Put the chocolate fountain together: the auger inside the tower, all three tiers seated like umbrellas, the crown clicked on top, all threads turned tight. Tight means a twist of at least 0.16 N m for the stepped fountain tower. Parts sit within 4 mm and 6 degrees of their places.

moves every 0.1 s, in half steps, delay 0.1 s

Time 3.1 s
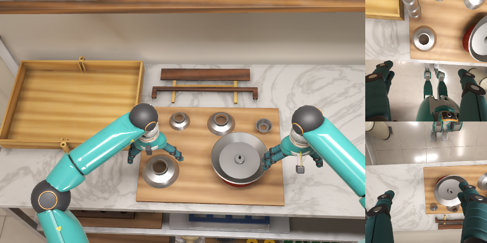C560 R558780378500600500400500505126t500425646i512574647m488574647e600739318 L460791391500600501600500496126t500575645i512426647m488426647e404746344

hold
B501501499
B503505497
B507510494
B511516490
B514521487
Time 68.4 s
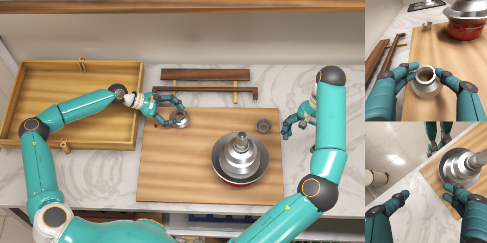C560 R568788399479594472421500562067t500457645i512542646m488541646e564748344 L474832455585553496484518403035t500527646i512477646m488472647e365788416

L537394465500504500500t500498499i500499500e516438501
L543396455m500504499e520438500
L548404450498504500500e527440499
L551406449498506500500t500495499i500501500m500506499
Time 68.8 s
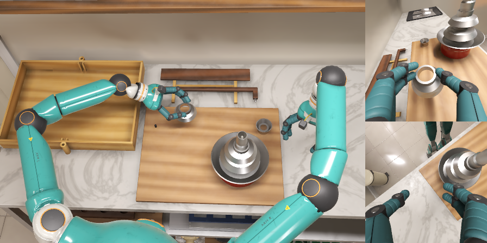C560 R568788399479594472421500562067t500457645i512542646m488541646e564747344 L481812448585553494482518403035t500527646i512477646m488473647e367777416

L555406446500506500500t500493498i500503499m500508498
L558412444500508500500t500492498i500504499m500509498
L561416439500508500500i500503499
L563422437498508500500t500494499i500501500m500508499e553446490
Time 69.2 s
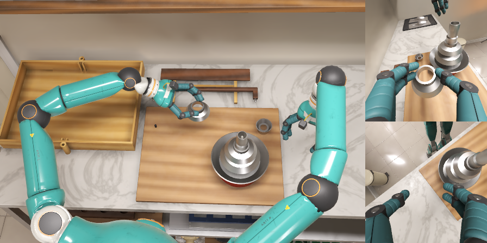C560 R568788399479594472421500562067t500457645i512542646m488541646e564747344 L493792437584553490478518404033t500526645i512479646m488473647e375766416

L569432430500510500500t500495499i500499500m500507498e559452491
L571448426500510500500t500496500m500507499e563464492
L574470425498508500500t500498500i500498501m500506499e565468490
L571492428498506500500i500498501m500505499e563480492
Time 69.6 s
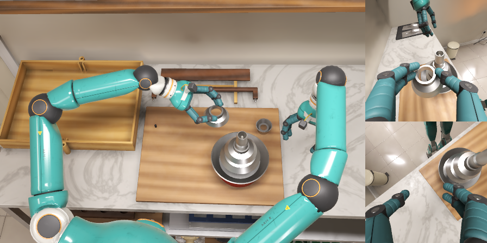C560 R568788399479594472421500562067t500457645i512542646m488541646e564748344 L510777420583553483470517406033t500526646i512479645m488472647e391754413

L553500445500504500500t500498499i500498501e546486493
L534510464i500498500
L515506485m500504499
hold
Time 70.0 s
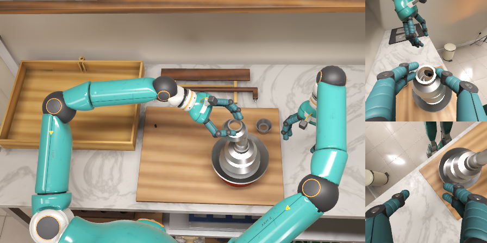C560 R568788399479594473421500562067t500457645i512542646m488541646e564747344 L520777409582553481468516407035t500527646i512477646m488473647e399752412

Lt500496499i500501500m500505499
L500498500t500494499i500503500m500507499
Lt500493498i500503499m500508498
hold
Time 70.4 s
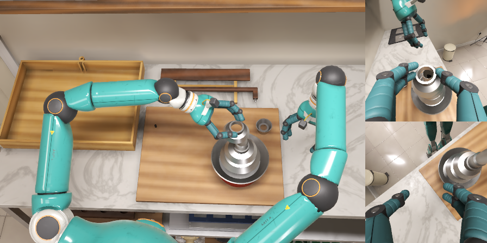C560 R568788399479594472421500562067t500457645i512542646m488541646e564747344 L520777409583553481468516407034t500527646i512478646m488473647e399752412

L504500499t500496499i500499500m500506499
L511502496t500498500
L518510493i500498501m500505499
L522524490502500500500
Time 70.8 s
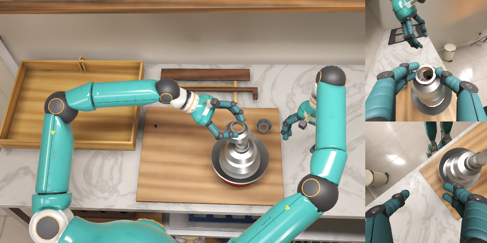C560 R568788399479594472421500562067t500457645i512542646m488541646e564747344 L521777409583553481468516407034t500526645i512478646m488472647e400752412

L520536492i500499500
L509542496t500498499i500499500m500504499
L502542500
L500538502i500499500
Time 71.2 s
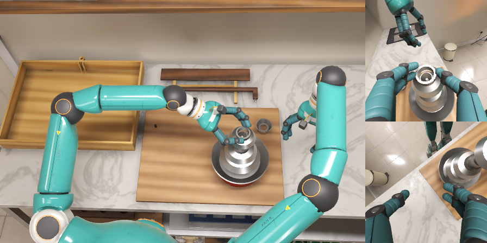C560 R568788399479594472421500562067t500457645i512542646m488541646e564747344 L525786407582553481468517407035t500527646i512477646m488473647e403755413

L500536500t500496499i500501500m500505499
L500536500t500493498i500503499m500507498e499510504
L500530500t500492498i500504499m500508498e502506502
L500520498e500506502
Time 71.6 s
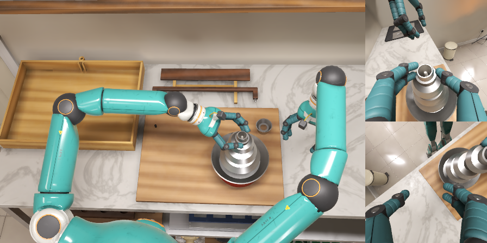C560 R568788399479594472421500562067t500457645i512542646m488541646e564747344 L525793408583553481468517407035t500527645i512477646m488473647e403758414

L498512498e502506502
Le500500500
Lt500494499
L500504500
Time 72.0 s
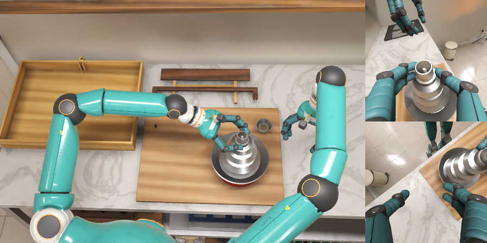C560 R568788399479594472421500562067t500457645i512542646m488541646e564747344 L525795407583553481468517407034t500526645i512477646m488473647e403758414

hold
R499504506 Lt500497499i500502499m500504499
R497514516500504500500 L500502498t500500499i500500501m500500501
R492530531500512500500 L500500498500500500500t500501500i500498500m500499500
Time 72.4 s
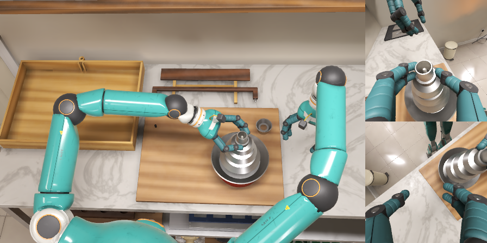C560 R568789400479594473421500562067t500457645i512542646m488541646e564748345 L525795407583553481468517407035t500526645i512476646m488472647e403758414

R486550550500522500500 Lt500503500i500497500m500497500
R481564566502534498500 L498498502t500504500i500496499m500497499
R480572571502544498500 L491494502t500508500i500491499m500493499
R480572573503552496500 L483490505t500509500i500489500m500493500
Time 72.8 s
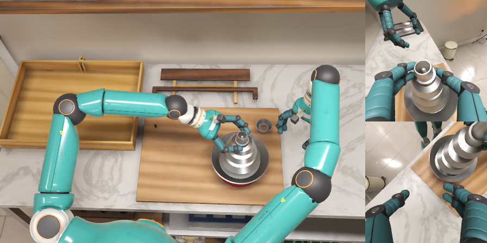C560 R564800412474594478435500576067t500457645i512542646m488541646e561755354 L525795407583553481468517407042t500530645i512473646m488469647e403758414

R478572573503556494500e483526537 L474484507
R477570575506552491500e482524531 L468482508m500497500
R477572577506546489500e484538538 L464482507
R476570573504536489500 L451490511
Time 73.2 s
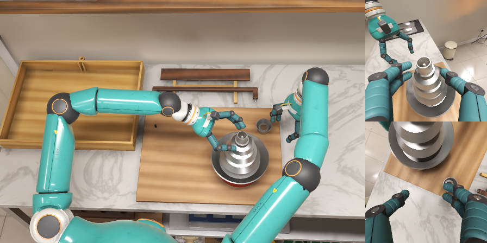C560 R559816428472596490469501595067t500457645i512542646m488541646e557762363 L519792409583553482468517407057t500538645i512463646m488463647e396757414

R476568571504526491500 L429498519
R480556559503516493500 L412512524
R486538540503510494500 L410518521e413522497
R494520521 L428520516e430518494
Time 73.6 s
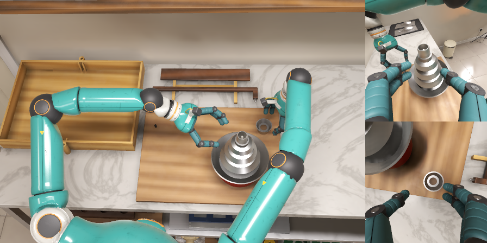C560 R555828441477597496486501599067t500457645i512542646m488541646e550770371 L506792412583553482468518407058t500538645i512463646m488462647e384759415

L451516509e450514494
L475506505
L489506502
R500500500
